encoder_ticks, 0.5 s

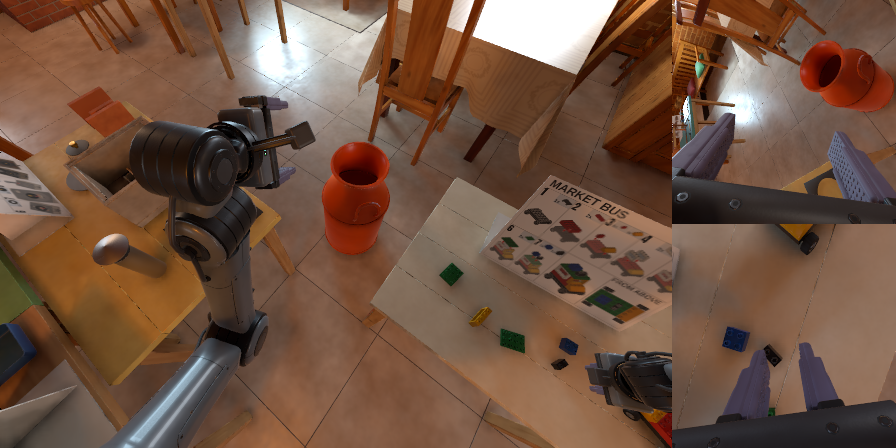R joints 58 113 -103 122 -53 -29 18, 129 -610 110, -8 -33 -94, -98 22 0, 32. L joints 35 -9 -17 126 5 -110 101, 540 74 481, 74 -27 -61, -64 -2 -77, 94. Torso joints 426. Base. Camera 222 -3 798, 44 -2 -90, -5 -100 0
2710,3333,878,3436,1440,1717,2257,32,2451,1943,1852,3483,2110,793,3193,94,426,0,0,2048

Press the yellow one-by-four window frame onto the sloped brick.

2693,3211,925,3519,1399,1619,2208,32,2450,1942,1852,3483,2110,793,3192,94,426,0,0,2048
